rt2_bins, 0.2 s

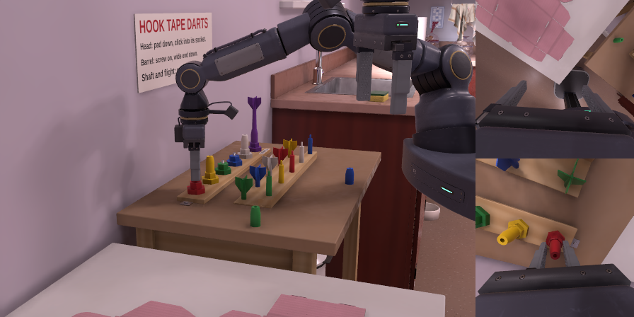R 654 -214 898, 0 0 -100, 14 99 0, 31. L 431 271 1139, 0 0 -100, 0 -100 0, 110. Camera 781 1034 1266, -17 -95 -26, -98 18 0

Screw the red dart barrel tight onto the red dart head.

0 128 127 128 128 128 109 171 128 128 128 128 128 128 0
